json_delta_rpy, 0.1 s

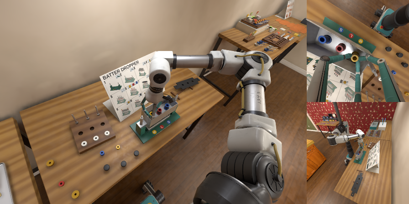R 432 -236 1007, 0 1 -100, 1 100 1, 15, tips 0 -28 200, 6 4 199, -6 4 199. Base. Camera 159 73 1627, 41 -48 -78, -63 -77 13

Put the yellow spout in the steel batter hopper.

{"arm": {"position": {"x": 0.3, "y": -0.6, "z": -0.6}, "grip": 0.00}}
